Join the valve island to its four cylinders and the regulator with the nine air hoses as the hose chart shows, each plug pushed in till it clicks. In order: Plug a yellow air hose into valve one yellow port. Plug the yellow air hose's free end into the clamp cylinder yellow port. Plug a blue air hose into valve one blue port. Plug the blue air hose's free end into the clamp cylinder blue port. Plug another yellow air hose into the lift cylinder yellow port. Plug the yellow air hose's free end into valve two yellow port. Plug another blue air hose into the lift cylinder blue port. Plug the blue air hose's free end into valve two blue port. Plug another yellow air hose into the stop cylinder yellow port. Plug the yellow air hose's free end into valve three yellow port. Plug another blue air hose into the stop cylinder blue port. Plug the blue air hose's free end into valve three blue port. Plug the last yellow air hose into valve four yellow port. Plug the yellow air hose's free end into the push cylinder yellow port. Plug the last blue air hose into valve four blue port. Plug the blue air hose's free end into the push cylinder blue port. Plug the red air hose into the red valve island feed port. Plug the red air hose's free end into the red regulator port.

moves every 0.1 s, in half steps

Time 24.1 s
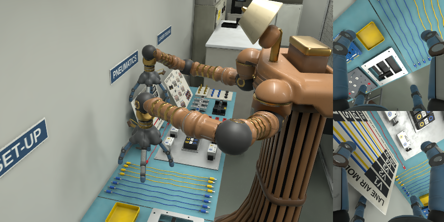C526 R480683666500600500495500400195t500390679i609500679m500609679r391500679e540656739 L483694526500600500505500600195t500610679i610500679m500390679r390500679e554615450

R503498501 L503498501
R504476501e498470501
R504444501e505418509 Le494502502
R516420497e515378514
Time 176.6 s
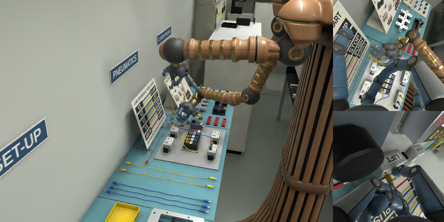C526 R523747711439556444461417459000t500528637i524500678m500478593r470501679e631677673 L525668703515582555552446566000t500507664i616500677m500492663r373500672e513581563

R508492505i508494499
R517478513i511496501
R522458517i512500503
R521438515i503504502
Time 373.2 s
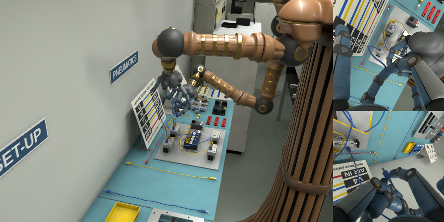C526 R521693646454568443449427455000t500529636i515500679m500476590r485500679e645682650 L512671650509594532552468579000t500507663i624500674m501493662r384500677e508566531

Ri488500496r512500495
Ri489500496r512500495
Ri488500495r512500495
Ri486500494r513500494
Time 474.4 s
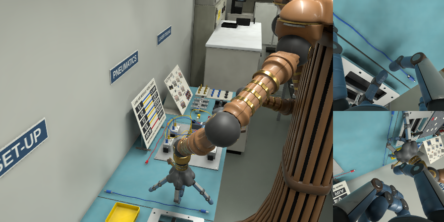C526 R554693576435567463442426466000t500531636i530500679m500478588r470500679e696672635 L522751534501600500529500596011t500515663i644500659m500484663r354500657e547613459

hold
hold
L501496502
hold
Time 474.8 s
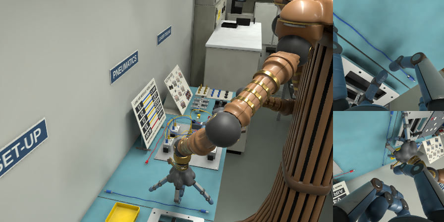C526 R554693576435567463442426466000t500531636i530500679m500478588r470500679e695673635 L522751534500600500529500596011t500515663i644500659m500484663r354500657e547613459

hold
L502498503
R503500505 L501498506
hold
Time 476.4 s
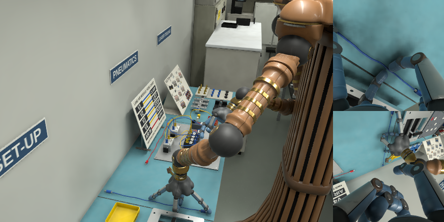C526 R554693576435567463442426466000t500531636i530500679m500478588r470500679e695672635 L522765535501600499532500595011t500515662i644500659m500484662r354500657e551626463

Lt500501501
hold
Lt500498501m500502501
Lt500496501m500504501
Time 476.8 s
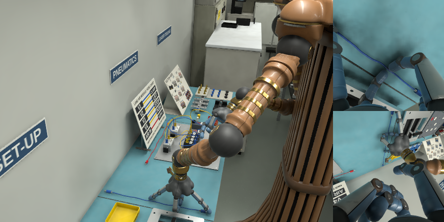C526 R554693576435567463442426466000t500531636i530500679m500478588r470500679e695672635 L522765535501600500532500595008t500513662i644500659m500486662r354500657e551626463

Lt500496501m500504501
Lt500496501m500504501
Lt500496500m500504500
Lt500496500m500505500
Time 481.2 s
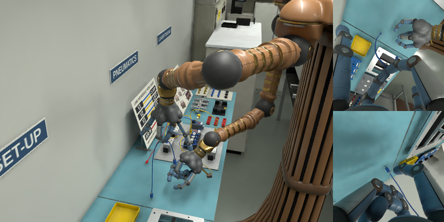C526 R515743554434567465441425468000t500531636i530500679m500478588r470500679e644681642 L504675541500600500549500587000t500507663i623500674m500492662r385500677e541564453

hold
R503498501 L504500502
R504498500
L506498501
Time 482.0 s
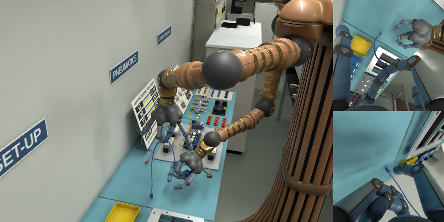C526 R515743554434567465441426468000t500531636i530500679m500478588r470500679e644681642 L505675541501600500549500587000t500507663i623500674m500492662r385500677e541564453

hold
hold
hold
hold
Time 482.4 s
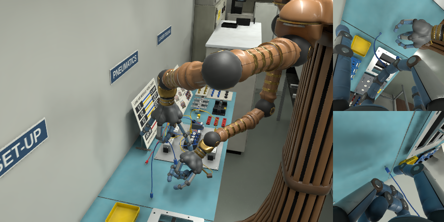C526 R515743554434567465441426468000t500531636i530500679m500478588r470500679e644681642 L505675541501600500549500587000t500507663i623500674m500492662r385500677e541564453

hold
hold
hold
hold
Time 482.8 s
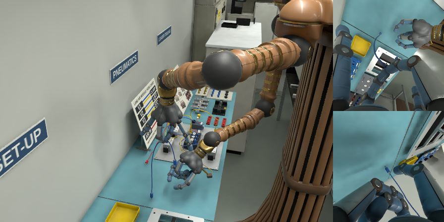C526 R515743554434567465441426468000t500531636i530500679m500478587r470500679e644681642 L505675541501600500549500587000t500507663i623500674m500492662r385500677e541564453

hold
hold
hold
hold
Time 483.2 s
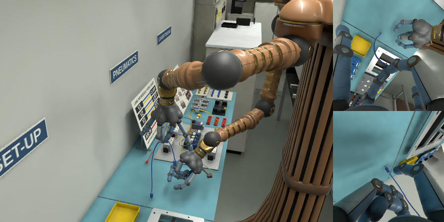C526 R515743554434567465441426468000t500531636i530500679m500478588r470500679e644681642 L505675541501600500549500587000t500507663i623500674m500492662r385500677e541564453

hold
hold
hold
hold
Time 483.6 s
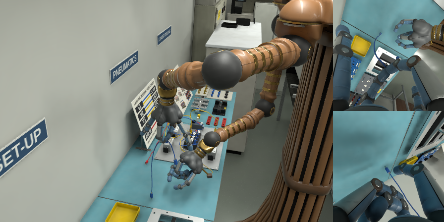C526 R515743554434567465441426468000t500531636i530500679m500478587r470500679e644681642 L505675541501600500549500587000t500507663i623500674m500492662r385500677e541564453

hold
hold
hold
hold
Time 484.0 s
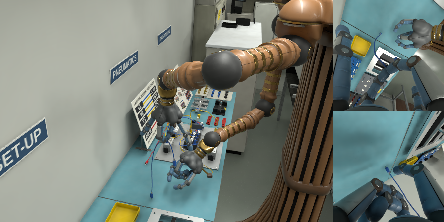C526 R515743554434567465441426468000t500531636i530500679m500478588r470500679e644681642 L505675541501600500549500587000t500507663i623500675m500492662r385500677e541564453

hold
hold
hold
hold
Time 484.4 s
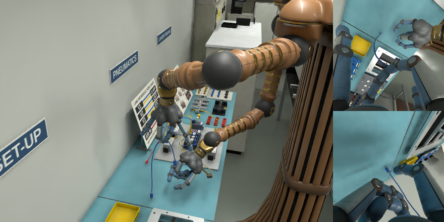C526 R515743554434567465441426468000t500531636i530500679m500478588r470500679e644681642 L505675541501600500549500587000t500507663i623500675m500492662r385500677e541564453

hold
hold
hold
hold
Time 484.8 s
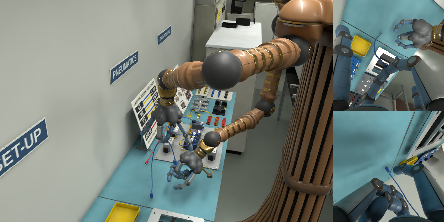C526 R515743554434567465441426468000t500531636i530500679m500478588r470500679e644681642 L505675541501600500549500587000t500507663i623500675m500492662r385500677e541564453

hold
hold
hold
hold
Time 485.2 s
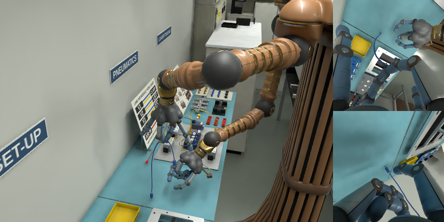C526 R515743554434567465441426468000t500531636i530500679m500478588r470500679e644681642 L505675541501600500549500587000t500507663i623500675m500492662r385500677e541564453

hold
hold
hold
hold
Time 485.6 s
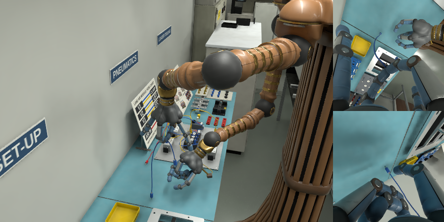C526 R515743554434567465441426468000t500531636i530500679m500478587r470500679e644681642 L505675541501600500549500587000t500507663i623500675m500492662r385500677e541564453

hold
hold
hold
hold
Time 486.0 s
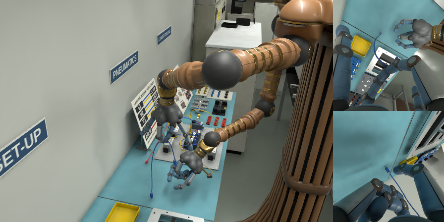C526 R515743554434567465441426468000t500531636i530500679m500478588r470500679e644681642 L505675541501600500549500587000t500507663i623500675m500492662r385500677e541564453

hold
hold
hold
hold
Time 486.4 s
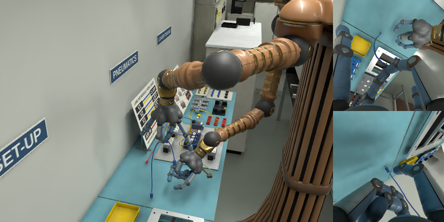C526 R515743554434567465441426468000t500531636i530500679m500478587r470500679e644681642 L505675541501600500549500587000t500507663i623500675m500492662r385500677e541564453

hold
hold
hold
hold
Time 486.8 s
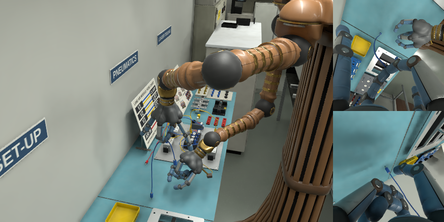C526 R515743554434567465441426468000t500531636i530500679m500478588r470500679e644681642 L505675541501600500549500587000t500507663i623500675m500492662r385500677e541564453

R485506498
R465516496499500503500
R447522495498500504500
R444528493496500505500
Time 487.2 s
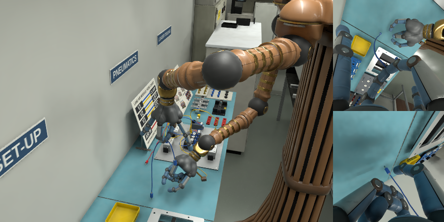C526 R506747552433565464443424469000t500531636i530500679m500478587r470500679e634680643 L504675541501600499549500587000t500507663i623500675m500492662r385500677e541564453

R445526494496500505500
R451524493498498504500
R460518492498498504500
R466514491
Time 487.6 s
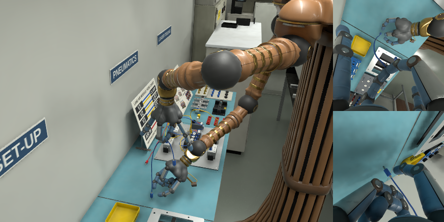C526 R495753550431562463445422470000t500531636i530500679m500478588r470500679e620677643 L504675541501600499549500587000t500507663i623500675m500492662r385500677e541564453

R470512490
R474510488500500500500
R486506492
hold
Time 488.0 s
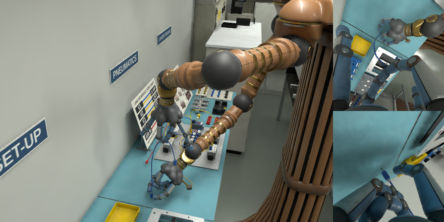C526 R490755548431562463445422470000t500531636i530500679m500478587r470500679e611674640 L504676541501600499549500587000t500507663i623500675m500492662r385500677e541564453

hold
hold
hold
R501498502
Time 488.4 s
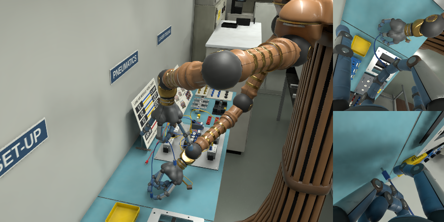C526 R490755548431562463445422470000t500531636i530500679m500478588r470500679e612674640 L505675541501600499549500587000t500507663i623500675m500492662r385500677e541564453

hold
R500498504
R502498503
hold
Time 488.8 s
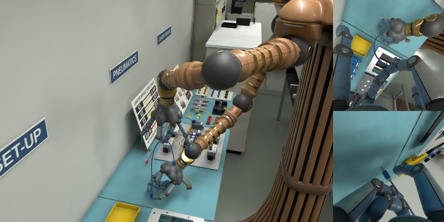C526 R490755548431562463445422470000t500531636i530500679m500478587r470500679e611674640 L504675541501600500549500587000t500507663i623500675m500492662r385500677e541564453

hold
hold
hold
hold
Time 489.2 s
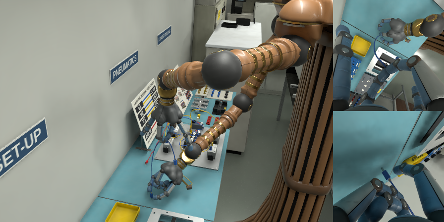C526 R490755548431562463445422470000t500531636i530500679m500478587r470500679e611674640 L505675541501600500549500587000t500507663i623500675m500492662r385500677e541564453

hold
hold
hold
hold
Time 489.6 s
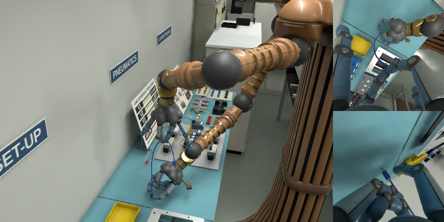C526 R490755548431562463445422470000t500531636i530500679m500478588r470500679e611674640 L505675541501600500549500587000t500507663i623500675m500492662r385500677e541564453

hold
hold
Ri492500500r508500500
hold
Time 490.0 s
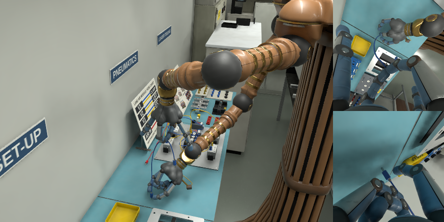C526 R490755548431562463445422470000t500531636i527500679m500478587r474500679e611674640 L505675541501600500549500587000t500507663i623500675m500492662r385500677e541564453

Ri492500500r508500500
Ri492500500r508500500
Ri492500499r508500499
Ri490500498r510500497
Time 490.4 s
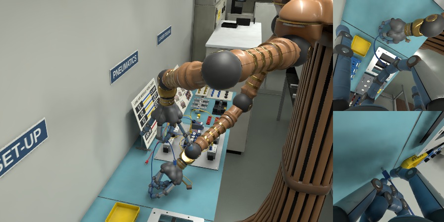C526 R490755548431562463445422470000t500531636i517500679m500478588r483500679e611674640 L505675541501600500549500587000t500507663i623500675m500492662r385500677e541564453

Ri489500496r512500496
Ri489500496r511500496
Ri488500496r511500496
Ri488501495r513500494
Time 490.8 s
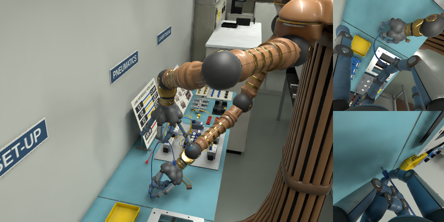C526 R490755548431562463445422470000t500532636i513500680m500478587r485500680e611674640 L505675541501600500549500587000t500507663i623500675m500492662r385500677e541564453

Ri487501494r514500493
hold
hold
hold
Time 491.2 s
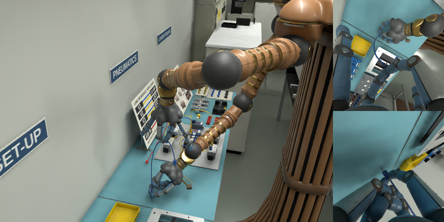C526 R490755548431562463445422470000t500531636i513501680m500478588r486501680e611674640 L505675541501600500549500587000t500507663i623500675m500492662r385500677e541564453

Ri488499493r511499494
Ri483499490r518499490
hold
hold
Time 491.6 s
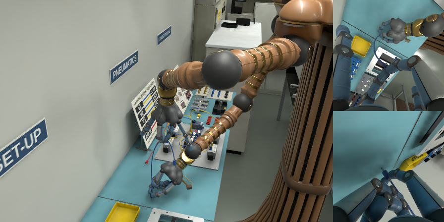C526 R490755548431562463445422470000t500532636i513500679m500478587r486501680e611674640 L505675541501600500549500587000t500507663i623500675m500492662r385500677e541564453

Ri484500490
hold
hold
hold
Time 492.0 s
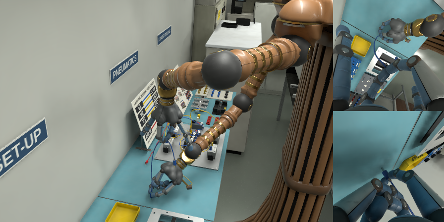C526 R490755548431562463445422470000t500531636i512500679m500478588r485501680e611674640 L505675541501600500549500587000t500507663i623500675m500492662r385500677e541564453

hold
hold
hold
hold
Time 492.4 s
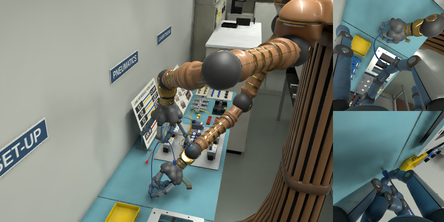C526 R490755548431562463445422470000t500531636i512500679m500478587r485501680e611674640 L505675541501600500549500587000t500507663i623500675m500492662r385500677e541564453

R504498502
hold
hold
R503498501
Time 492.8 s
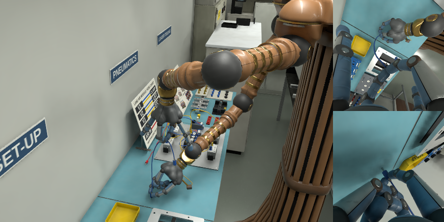C526 R490755549431562463445422470000t500531636i512500679m500478587r485501680e612674640 L505675541501600500549500587000t500507663i623500675m500492662r385500677e541564453

hold
R503484501 L504488502
R504460502 L504472502
R505438508 L507454507504500500500
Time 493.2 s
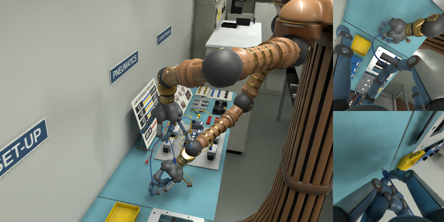C526 R490750549431562463445422470000t500531636i512500679m500478587r485501680e613674641 L505672541501600500549500587000t500507663i623500675m500492662r385500677e541562453

R511424517 L511438517511500498500
R515416524 L516424525517500497500
R519408531 L519412531520500495500
R519404535 L521406534524500492500e534492472
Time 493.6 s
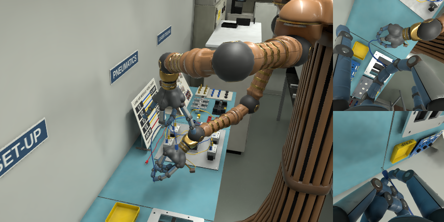C526 R494731554431562463445422470000t500532636i512499679m500478587r485501680e622677645 L508655547503599513549487586000t500507663i623500675m500492662r385500677e547556448

R519402538 L519404535525500491500
R519402538 L519406535526500493500
R519402538 L519406538525500494500
R522404543 L521406541524500492500
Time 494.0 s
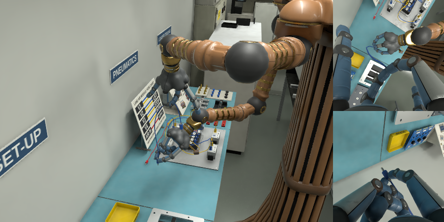C526 R498710562431562463445422470000t500531636i512499679m500478587r485501680e632680646 L512634555508595530548470583000t500507663i623500675m500492662r385500677e554554443

R525406548 L524410546525500491500
R531416558500498500500 L529420558524500492500
R537430571500496500500 L534434570522500493500
R542450582500494500500 L537450583520500495500
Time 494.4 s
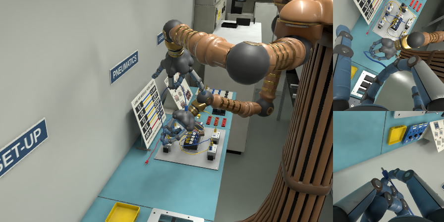C526 R505693576432562461446422469000t500532636i512499679m500478587r485501680e642681644 L518618568512588545546455577000t500507663i623500675m500492662r385500677e554555442

R544468590500494500500 L540468591516500495500
R547484595500494500500e569498467 L542484594512500497500
R548494597500492500500 L543492596511500498500
R548498597500492500500 L542496594510500496500
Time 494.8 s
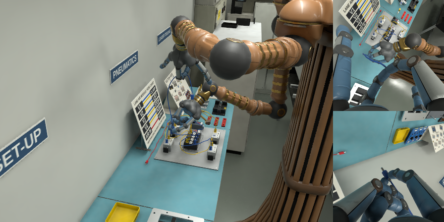C526 R515690596434562457448421466000t500531636i512499679m500478587r485501680e658681637 L527614588514584552545448573000t500507663i623500675m500492662r385500677e545555450

R550502596500490500500 L542498594508502497500
R548502597500492500500 L542500594509500499500
R548502597500492500500 L543500596509500499500
R549502599500490500500 L543500596509500499500
